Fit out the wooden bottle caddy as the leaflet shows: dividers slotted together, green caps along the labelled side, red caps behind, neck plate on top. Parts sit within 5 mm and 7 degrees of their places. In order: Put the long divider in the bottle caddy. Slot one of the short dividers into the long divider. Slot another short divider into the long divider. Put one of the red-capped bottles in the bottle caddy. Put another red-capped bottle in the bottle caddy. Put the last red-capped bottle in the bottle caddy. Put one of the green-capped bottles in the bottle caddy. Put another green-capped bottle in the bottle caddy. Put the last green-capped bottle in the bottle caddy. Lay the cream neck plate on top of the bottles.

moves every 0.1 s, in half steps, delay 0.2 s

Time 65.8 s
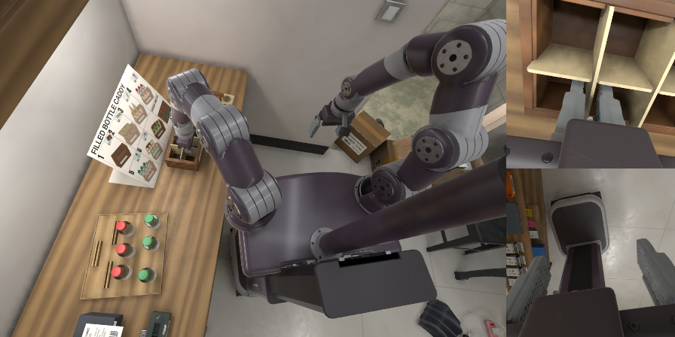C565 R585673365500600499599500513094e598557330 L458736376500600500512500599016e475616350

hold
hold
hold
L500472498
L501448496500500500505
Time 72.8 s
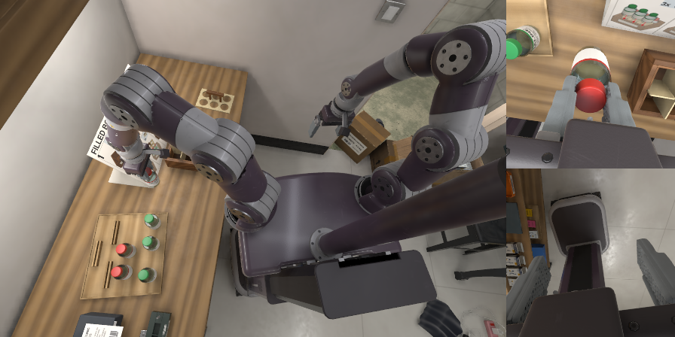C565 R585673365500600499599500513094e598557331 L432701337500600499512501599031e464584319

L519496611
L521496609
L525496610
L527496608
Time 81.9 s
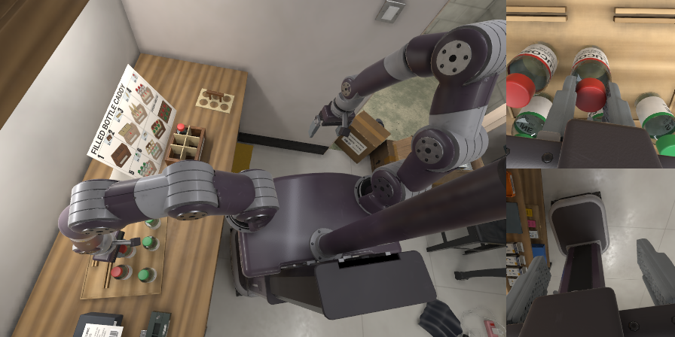C565 R585673365500600499599500513094e598557331 L412729270500600500511500599031e445608276

L502408500
L504408503
L507420518
L512434537
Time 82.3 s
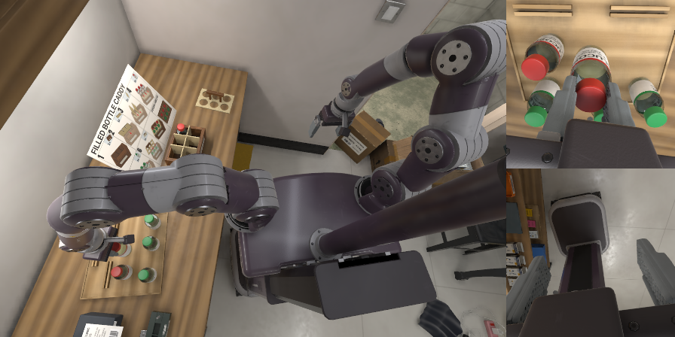C565 R585673365500600499599500513094e598557331 L412712270500600500511500599031e450594277

L521452567
L529468590
L532484603
L532492607
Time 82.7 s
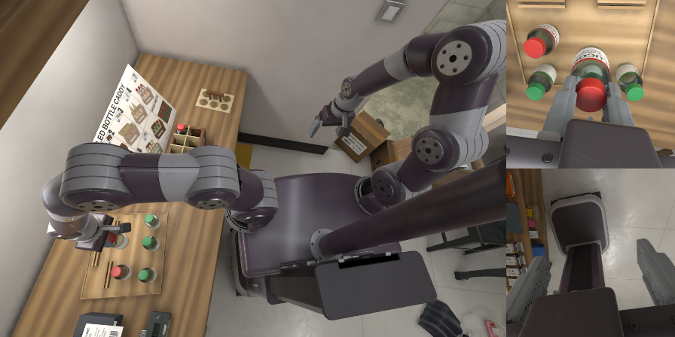C565 R585673365500600499599500513094e598557331 L415700280500600500511500599031e455585285

L532496607
L532498605
L532498605
L534498606
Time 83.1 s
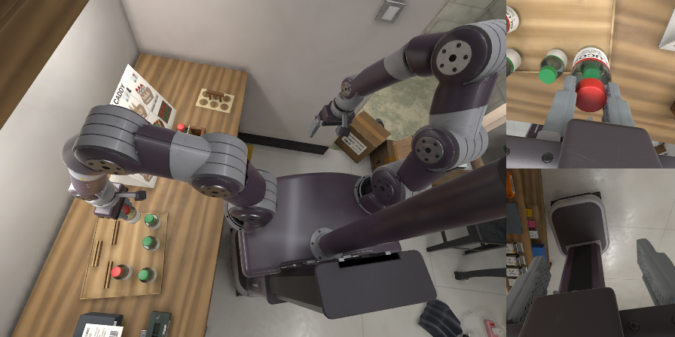C565 R585673365500600499599500513094e598557331 L421699302500600499511501599031e459582299

L532496605
L532496607
L532496607
L534498606
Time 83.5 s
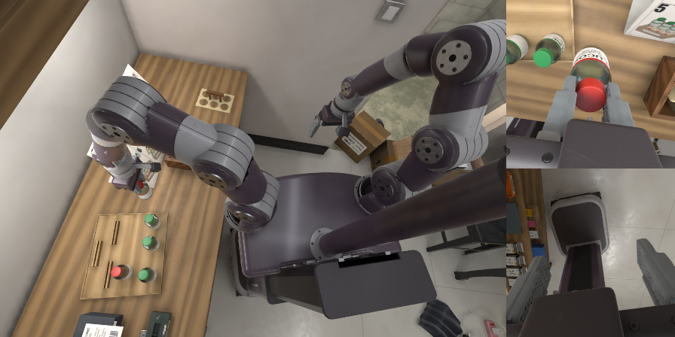C565 R585673365500600499599500513094e598557331 L428699324500600499511501599031e463582312

L532498605
L532496605
L532496605
L532496605
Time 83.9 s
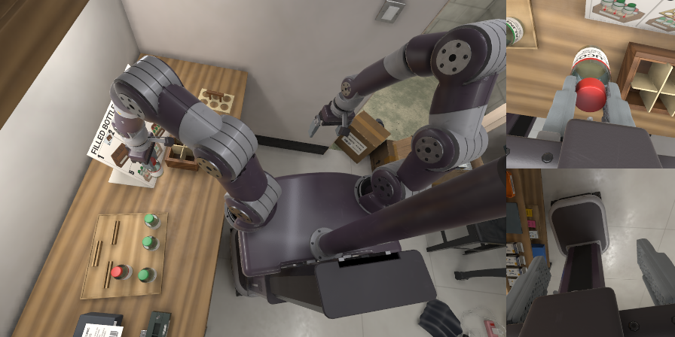C565 R585673365500600499599500513094e598557331 L434699346500600499511501599031e467584325

L532498605
L532498603
L532502595
L526504584
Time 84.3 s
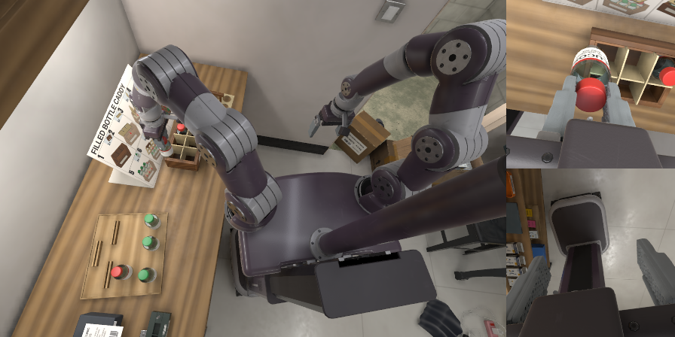C565 R585673365500600499599500513094e598557330 L441699368500600499511501599031e472589337

L520510560
L512514537
L505508515
L503500505
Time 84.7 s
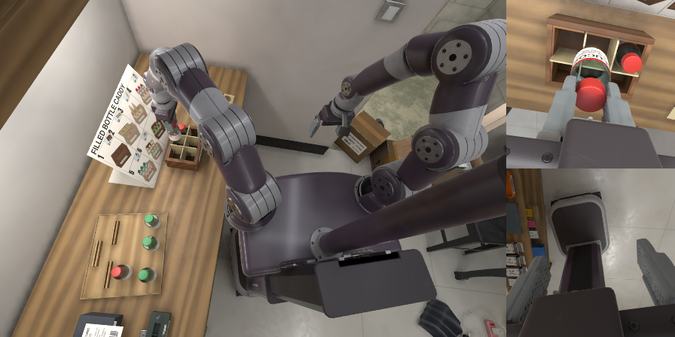C565 R585674365500600499599500513094e598557330 L446702383500600499511501599031e475595344

hold
hold
L502518498
L500538498
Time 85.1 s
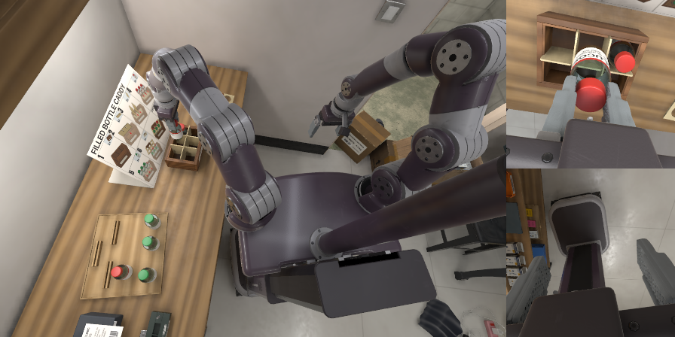C565 R585673365500600499599500513094e598557330 L446703385500600500511500599031e475595345

L500548498
L500544498
L502550498
L503558496
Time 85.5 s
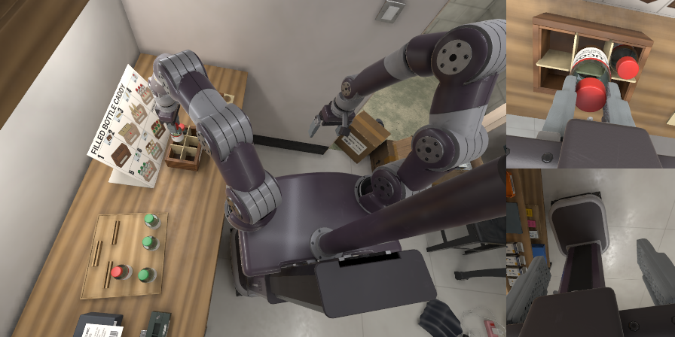C565 R585673365500600499599500513094e598557330 L446712385501600500511500599031e473602347

L502562498
L502556498
L502544498
L505530497
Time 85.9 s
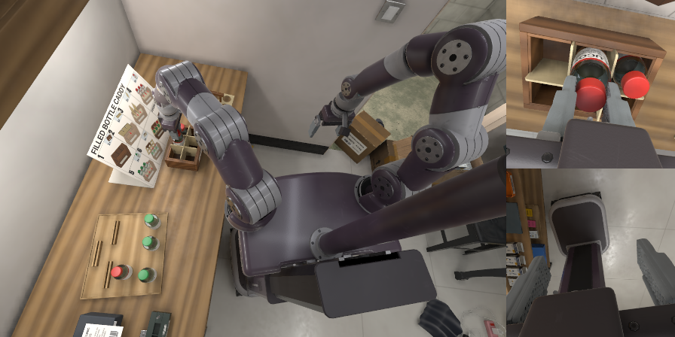C565 R585673365500600499599500513094e598557330 L446724385501600500511500599031e471613349

L504514499
L502502498
hold
hold
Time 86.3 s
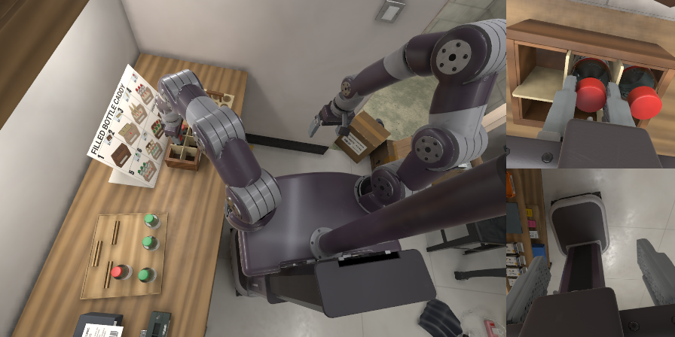C565 R585673365500600499599500513094e598557330 L446729385500600500511500599031e471617350

L502498498500500500511
hold
hold
hold
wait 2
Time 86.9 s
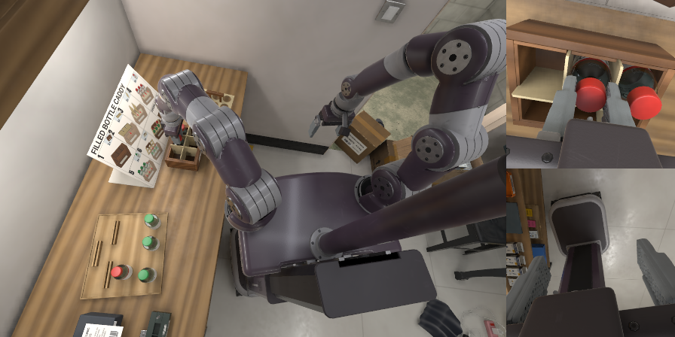C565 R585673365500600499599500513094e598557330 L446730384500600500511500599033e471617350

hold
hold
L501474496
L500452490500500502503
L494444466
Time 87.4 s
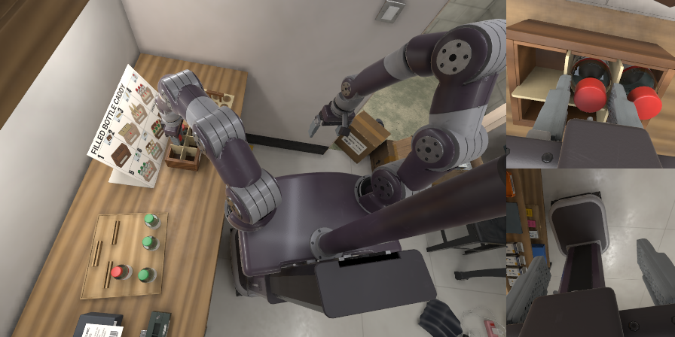C565 R585674365500600499599500513094e598557330 L446728384501600500512500599042e471615350

L489454437
L483468412
L478482397
L477492390
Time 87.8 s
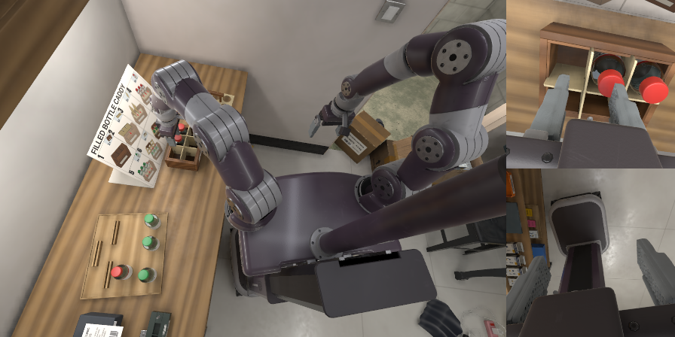C565 R585673365500600499599500513094e598557330 L443719373499600500512500599045e469604343

L477498388498500500503
L477498390
L477498390
L477498390
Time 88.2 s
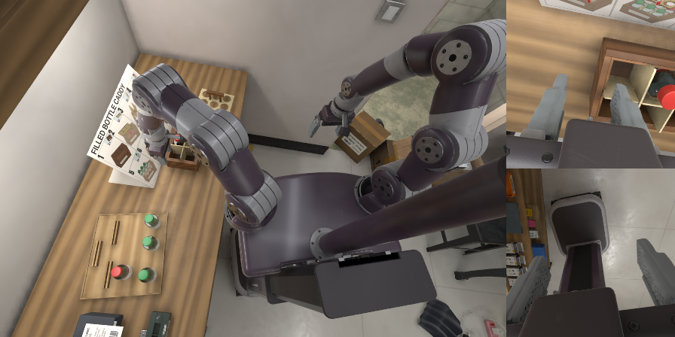C565 R585673365500600499599500513094e598557331 L437718348500600500512500599048e463598331

L477498388
L477498388
L477498388498500500504
L477498390
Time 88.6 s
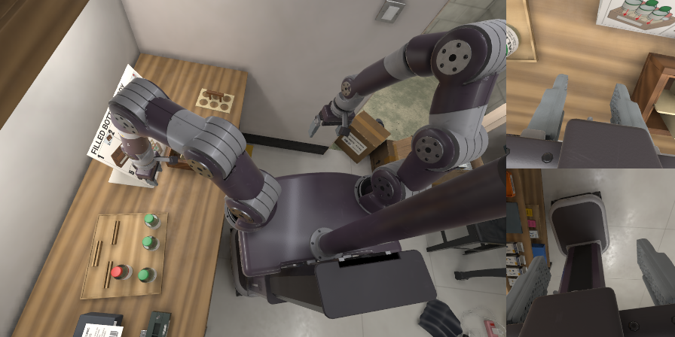C565 R585673365500600499599500513094e598557331 L431718326500600501512499599048e457596317

L477498388498500500505
L477498388
L477498390
L477500390
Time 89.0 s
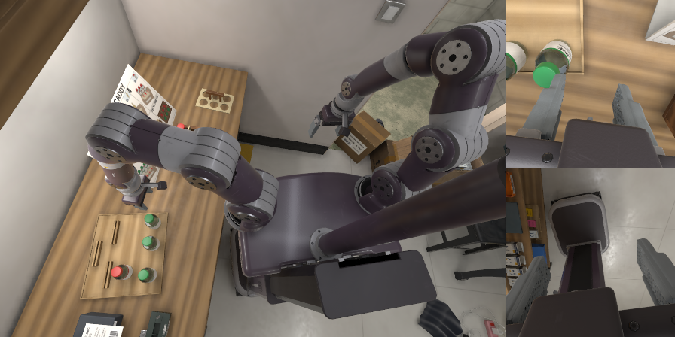C565 R585673365500600499599500513094e598557331 L426718303500600501512499599053e452595301

L477500388
L477498388498500502503
L475498390498500502504
L475498390
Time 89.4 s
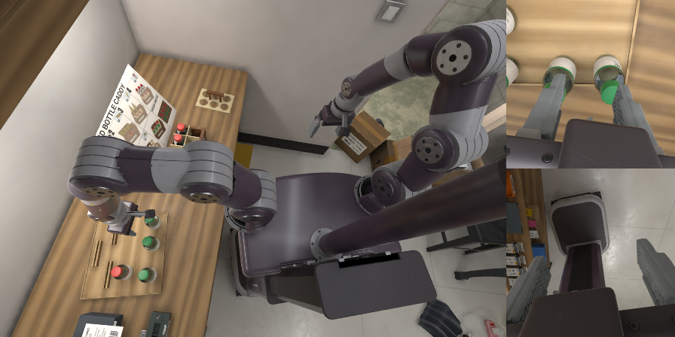C565 R585673365500600499599500513094e598557331 L421718283500600501512499599056e450596285

L476498392
L479498401
L483498414
L487498435
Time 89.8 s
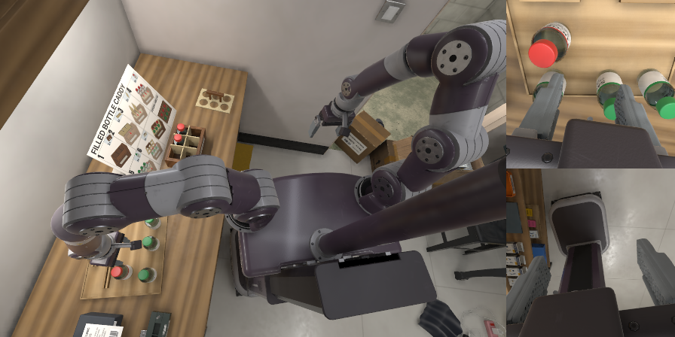C565 R585673365500600499599500513094e598557331 L416718262500600501512499599057e450600271

L492498456
L496498479
L499498494
hold
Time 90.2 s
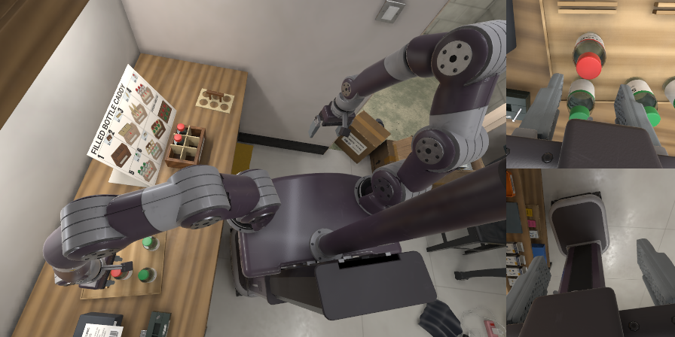C565 R585673365500600499599500513094e598557331 L414718252500600500512500599057e450602265

L502498500500500500500
hold
hold
L496518501500500500491
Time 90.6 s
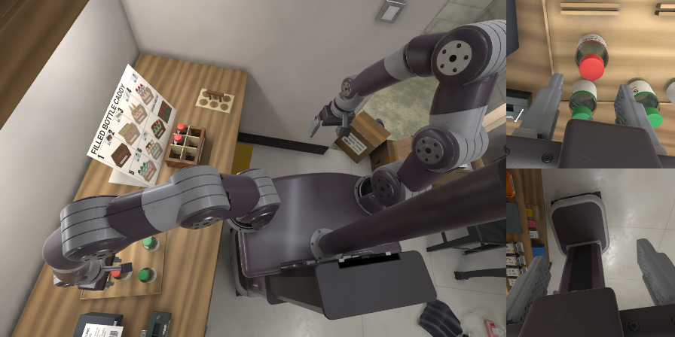C565 R585673365500600499599500513094e598557331 L414718252500600500512500599057e450602265

L491536503
L494548501
L498548500
L500540500
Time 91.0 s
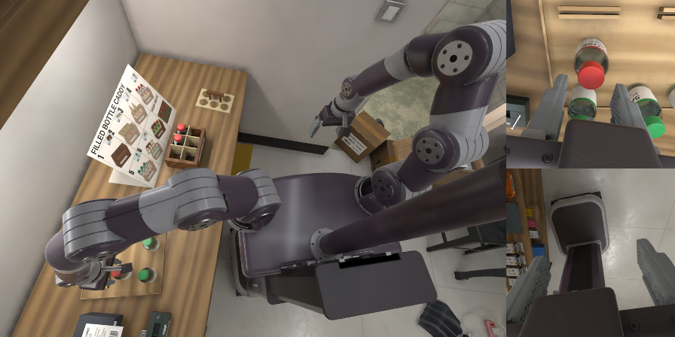C565 R585673365500600499599500513094e598557331 L412724252500600500512500599048e448608265

L502528500
L504514501
hold
L500498500
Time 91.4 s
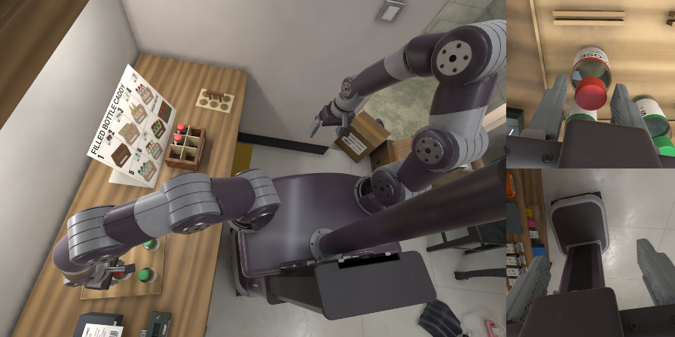C565 R585673365500600499599500513094e598557331 L412731252500600500512500599048e447614264

L500498500500500500460
L502498500500500500460
L502498500500500500460
hold
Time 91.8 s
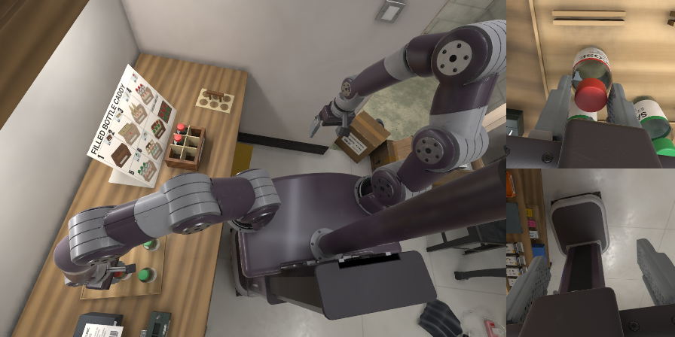C565 R585673365500600499599500513094e598557331 L412731252500600500512500599031e446614264

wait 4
L502478500
L502454500
L502430500
L504414501
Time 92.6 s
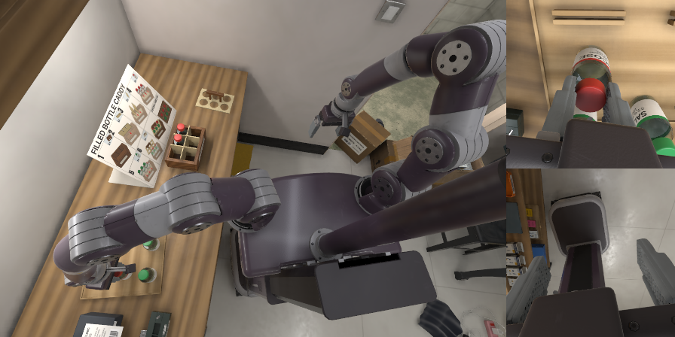C565 R585673365500600499599500513094e598557331 L412729252500600500512500599031e447610264

L502406500
L501408504
L506420521
L512434545
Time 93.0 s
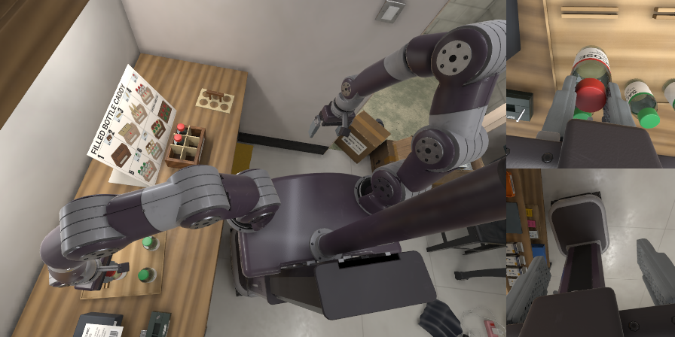C565 R585673365500600499599500513094e598557331 L412712252500600500512500599031e452596266

L522454573
L528472596
L529486609
L529492611
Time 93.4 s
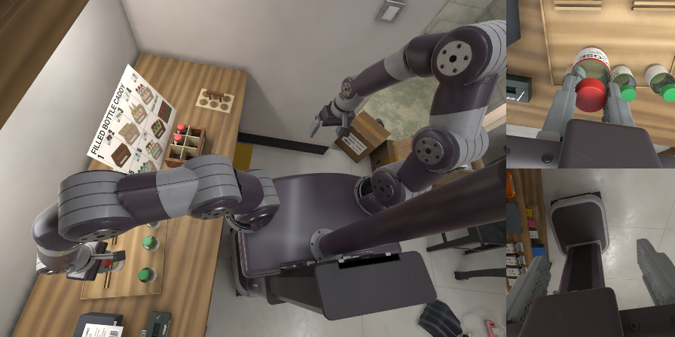C565 R585673364500600499599500513094e598557331 L415700263500600500512500599031e456585275

L529496609
L531498609
L531498609
L531498609
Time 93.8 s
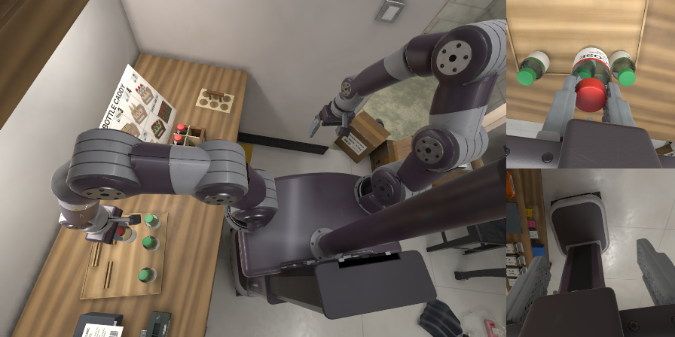C565 R585673365500600499599500513094e598557331 L421699286500600499512501599031e459582289

L531498609
L529496609
L531498609
L531498609
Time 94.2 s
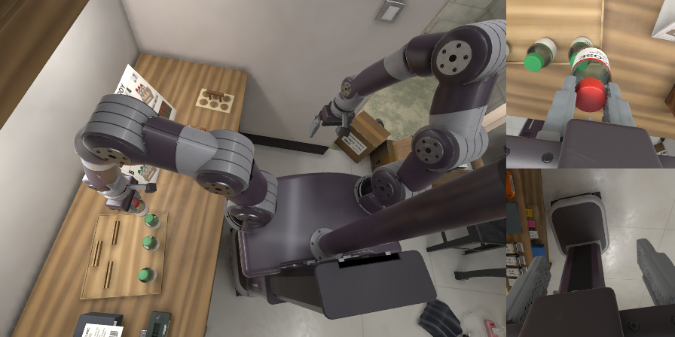C565 R585673365500600499599500513094e598557331 L427699308500600499512501599031e462581303

L531498609
L529496609502500500500
L529496609
L529498609
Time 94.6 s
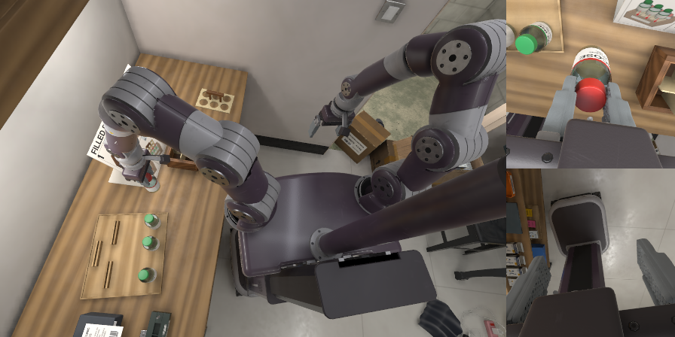C565 R585673365500600499599500513094e598557331 L434699331500600499512501599031e466581317

L529498609
L529498609
L529500601
L525504588
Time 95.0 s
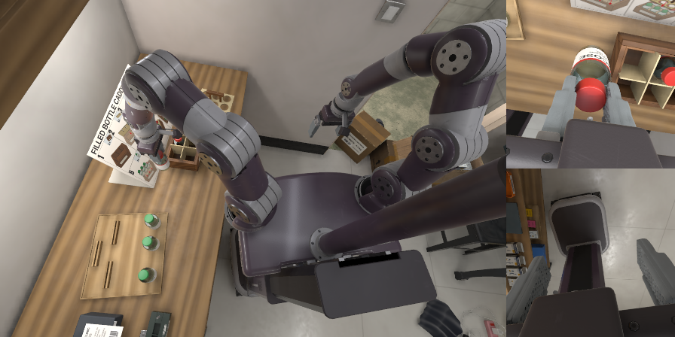C565 R585673365500600499599500513094e598557331 L439699353500600499512501599031e470585329

L520510560
L511514539
L505508517
L503502505
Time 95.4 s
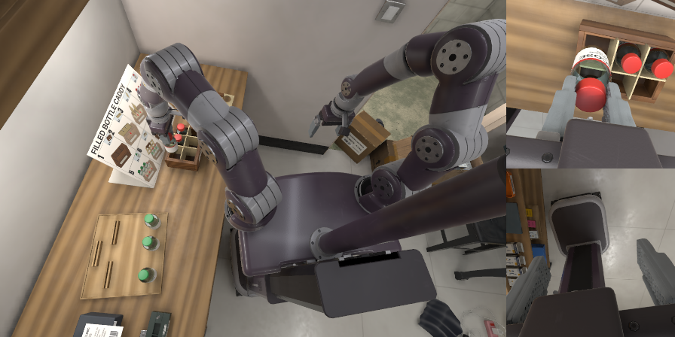C565 R585674365500600499599500513094e598557330 L444702370500600500512500599031e473589337

hold
hold
L502518498
L502538498498500500500
